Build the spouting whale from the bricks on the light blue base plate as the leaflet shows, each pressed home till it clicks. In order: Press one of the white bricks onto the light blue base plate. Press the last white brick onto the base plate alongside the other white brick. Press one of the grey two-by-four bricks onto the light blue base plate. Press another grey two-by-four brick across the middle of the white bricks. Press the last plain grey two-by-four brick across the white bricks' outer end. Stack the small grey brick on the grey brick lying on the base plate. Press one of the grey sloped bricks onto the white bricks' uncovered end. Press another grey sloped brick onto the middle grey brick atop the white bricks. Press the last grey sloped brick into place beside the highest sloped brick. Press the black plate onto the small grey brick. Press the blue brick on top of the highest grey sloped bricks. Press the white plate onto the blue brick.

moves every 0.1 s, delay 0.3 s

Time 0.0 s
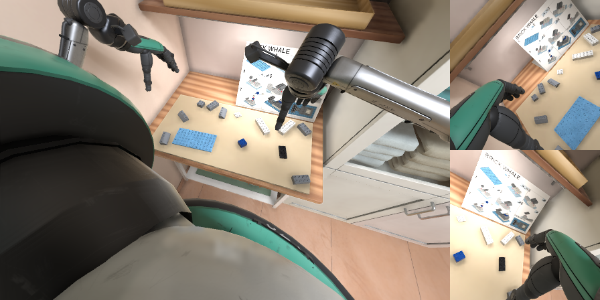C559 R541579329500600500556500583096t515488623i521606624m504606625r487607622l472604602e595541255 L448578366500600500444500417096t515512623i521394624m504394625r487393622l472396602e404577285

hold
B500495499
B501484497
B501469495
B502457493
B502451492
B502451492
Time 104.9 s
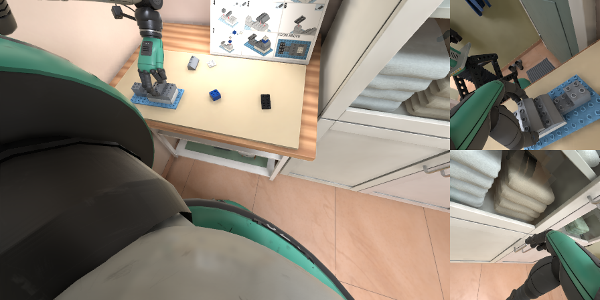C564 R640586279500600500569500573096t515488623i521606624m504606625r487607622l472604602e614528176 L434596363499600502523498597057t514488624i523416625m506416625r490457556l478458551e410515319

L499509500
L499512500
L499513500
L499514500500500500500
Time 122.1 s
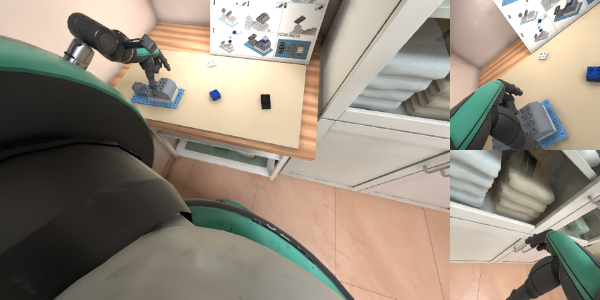C564 R640586279500600500569500573096t515488623i521606624m504606625r487607622l472604602e614528176 L439590361500600500479500402071t515512623i515395624m506457574r490460566l479461559e390565268

hold
L508493499500504501500t500493501i500508501
L518488498500508501500t500487501i500513501e497492512
L529489497500513500500t500486500i500516497e496490515
L537495495500517500500t500488495i500514490
L541498495500519500500t500489489i501513483
L542499495501519499500t501488484i501509487
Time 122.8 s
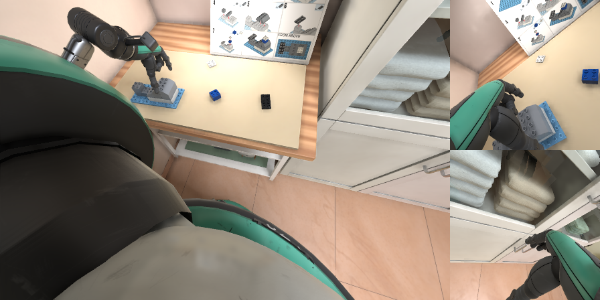C564 R640586279500600500569500573096t515488623i521606624m504606625r487607622l472604602e614528176 L443588361499600500473500404060t515505624i515403625m506457574r490460566l479461559e390563271

L541500495500519499500t500494490i500503493
L541500495500519499500t500495492i500502498
L542499495500519500500t500497498i501502499e502478531
L542499495500520499500t500492498i501507498m500500497r500500498l500499498e504473533
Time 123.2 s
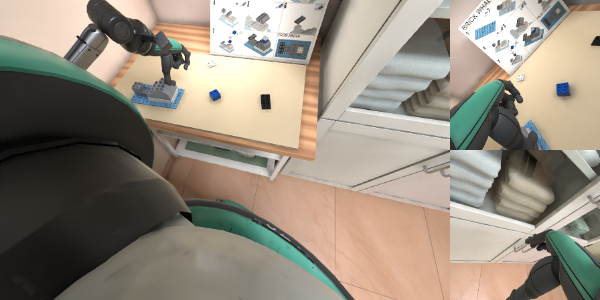C564 R640586279500600500569500573096t515488623i521606624m504606625r487607622l472604602e614528176 L459586359499600500449500414034t516488614i516422609m506457574r490460566l479461559e389559279

L542500495500520499500t500498499i500501500m501500500r501500500l500500501e506468534
L542500496500519499500t500501499i499498501m500500501r500500501l500500501e511461537
L541499495501519499500r500500501e515448538
L540499495500519499500
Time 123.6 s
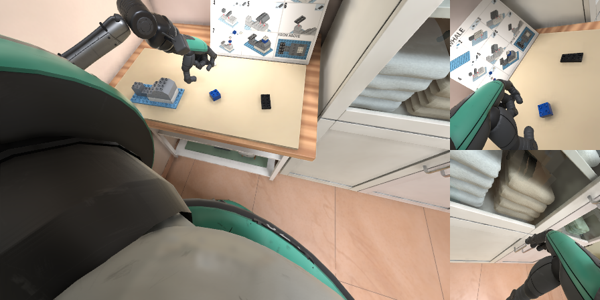C564 R640586279500600500569500573096t515488623i521606624m504606625r487607622l472604602e614528176 L477586357499600500427499431026t516482607i517426607m506457573r490460565l479461559e391550292

L540500495500519499500
L541500497500518499500
L542503497500518499500
L543506496500519499500
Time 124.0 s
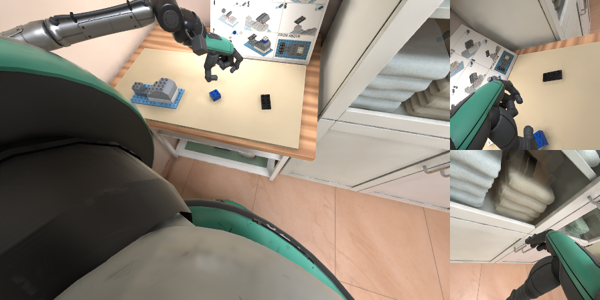C564 R640586279500600500569500573096t515488623i521606624m504606625r487607622l472604602e614528176 L494587355499600501411499455027t516483606i516424608m506457574r490460566l478461560e397528308

L543513496500520499500
L541520496500519499500
L534528496500515499500
L524534497500510498500
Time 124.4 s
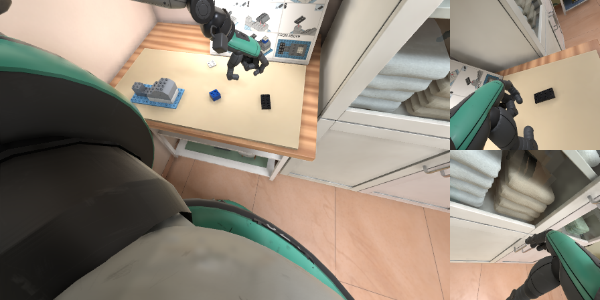C564 R640586279500600500569500573096t515488623i521606624m504606625r487607622l472604602e614528176 L511588353499600501402499480028t516483606i516424608m506457574r490460566l478461560e415509321

L513531499500506498500e522512511
L505524500e517504506
L501513500
hold
